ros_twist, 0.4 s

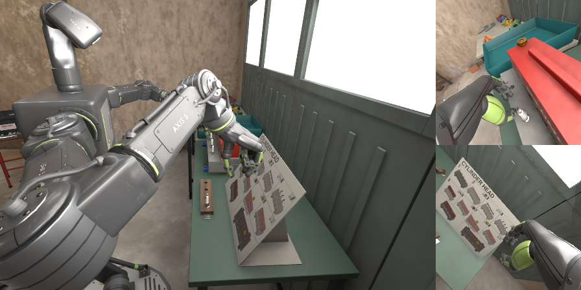R 414 -325 1136, -1 0 -100, 100 1 -1, 25, tips 15 27 124, 24 67 126, 6 67 125, -10 40 66, -21 39 60. L 575 446 923, 26 -7 -96, -26 -97 1, 26, tips 15 -28 124, 23 -69 125, 6 -70 125, -10 -40 66, -21 -39 60. Base. Camera 203 -732 1403, 32 86 -40, 94 -34 3

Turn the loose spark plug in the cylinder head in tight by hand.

right_twist: {linear: {x: -0.002, y: -0.003, z: 0.000}, angular: {x: 0.00, y: 0.00, z: 0.00}}
right_gripper: {position: 0.025}
right_thumb: {thumb_x: 0.000, thumb_y: 0.000, thumb_z: 0.000}
right_index: {index_x: 0.000, index_y: 0.000, index_z: 0.000}
right_middle: {middle_x: 0.000, middle_y: 0.000, middle_z: 0.000}
right_ring: {ring_x: 0.000, ring_y: 0.000, ring_z: 0.000}
right_little: {little_x: 0.000, little_y: 0.000, little_z: 0.000}
left_twist: {linear: {x: 0.036, y: -0.062, z: 0.002}, angular: {x: 0.00, y: 0.00, z: 0.00}}
left_gripper: {position: 0.029}
left_thumb: {thumb_x: 0.000, thumb_y: 0.010, thumb_z: 0.000}
left_index: {index_x: 0.000, index_y: 0.000, index_z: 0.000}
left_middle: {middle_x: 0.000, middle_y: 0.000, middle_z: 0.000}
left_ring: {ring_x: 0.000, ring_y: 0.000, ring_z: 0.000}
left_little: {little_x: 0.000, little_y: 0.000, little_z: 0.000}
cmd_vel: {linear: {x: 0.000, y: 0.000}, angular: {z: 0.000}}
